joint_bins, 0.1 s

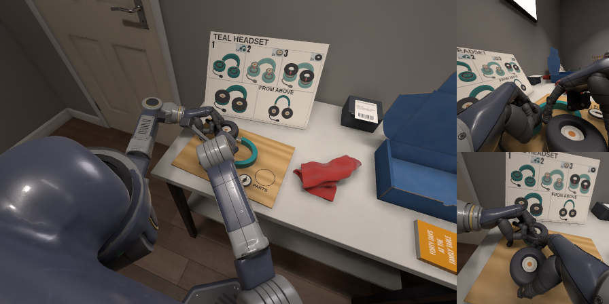R joints -71 49 17 58 -31 -65 67, 420 336 813, -1 47 -88, 100 0 -1, 88, tips 14 -5 124, 24 98 125, 6 98 125, -10 43 56, -22 42 50. L joints 65 43 -37 52 103 -93 -57, 497 357 825, 9 -76 -64, -77 36 -53, 0, tips 21 -44 80, 17 -51 125, 6 -44 74, -10 -40 66, -22 -38 60. Torso joints 485. Base. Camera 94 46 1341, 52 36 -78, 57 -82 0

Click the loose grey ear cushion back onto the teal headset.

128 128 128 128 128 128 128 255 128 126 128 128 130 128 128 130 128 128 127 130 128 128 129 128 128 128 128 128 128 128 0 128 128 128 128 128 128 128 128 128 128 128 128 128 128 128 128 128 128 128
